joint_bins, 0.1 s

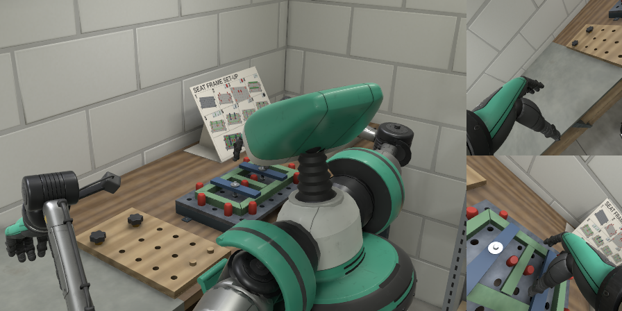R joints 107 87 -90 98 84 -61 12, 530 -465 124, 0 0 -100, 100 0 0, 96, tips 15 -12 123, 23 103 125, 6 106 126, -10 40 66, -21 39 60. L joints 123 104 -72 124 103 -90 10, 359 382 270, 0 0 -100, -97 24 0, 96, tips 15 12 123, 21 -106 124, 4 -106 125, -13 -107 122, -28 -104 102. Torso joints 206. Base. Camera -336 800 804, 55 -74 -40, -80 -60 1

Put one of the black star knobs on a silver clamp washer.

128 124 129 130 126 126 133 228 128 131 128 128 124 128 128 125 128 128 128 128 128 128 128 128 128 128 128 128 128 128 255 128 128 128 128 128 128 128 128 128 128 128 128 128 128 128 128 128 128 128
